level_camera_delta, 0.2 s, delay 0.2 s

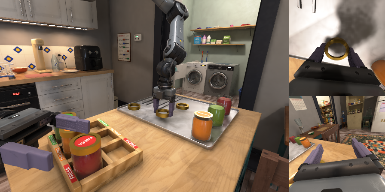R -136 157 230, 98 10 -18, -18 0 -98, 94. L 97 291 672, 0 100 0, 81 0 -59, 72. Base. Camera 330, 0 30 95, 100 -1 0

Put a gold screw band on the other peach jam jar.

R500500500 L542438446501445500488
